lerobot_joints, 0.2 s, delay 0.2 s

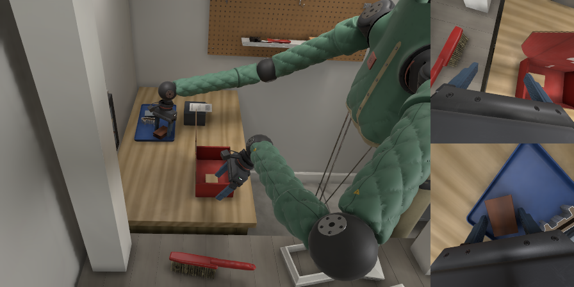R joints 43 31 -47 68 57 -76 -37, 917 -287 801, 12 19 -97, 85 -52 0, 66. L joints 72 52 -107 128 24 -74 96, 634 190 940, 56 3 -82, 7 -100 0, 100. Torso joints 848. Base. Camera 663 1015 1771, 0 -79 -62, -100 -4 6
{"right_j1.pos": 43.0, "right_j2.pos": 30.9, "right_j3.pos": -47.1, "right_j4.pos": 68.2, "right_j5.pos": 56.7, "right_j6.pos": -75.5, "right_j7.pos": -36.5, "right_grip.pos": 60, "left_j1.pos": 71.7, "left_j2.pos": 52.2, "left_j3.pos": -106.6, "left_j4.pos": 128.3, "left_j5.pos": 24.4, "left_j6.pos": -74.2, "left_j7.pos": 96.3, "left_grip.pos": 91, "t1.pos": 847.8, "forward.pos": 0.0, "left.pos": 0.0, "turn_left.pos": 0.0}

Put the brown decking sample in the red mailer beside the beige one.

{"right_j1.pos": 43.0, "right_j2.pos": 30.9, "right_j3.pos": -47.1, "right_j4.pos": 68.2, "right_j5.pos": 56.5, "right_j6.pos": -75.6, "right_j7.pos": -36.0, "right_grip.pos": 39, "left_j1.pos": 71.7, "left_j2.pos": 52.2, "left_j3.pos": -106.6, "left_j4.pos": 128.3, "left_j5.pos": 24.4, "left_j6.pos": -74.1, "left_j7.pos": 96.3, "left_grip.pos": 91, "t1.pos": 847.7, "forward.pos": 0.0, "left.pos": 0.0, "turn_left.pos": 0.0}
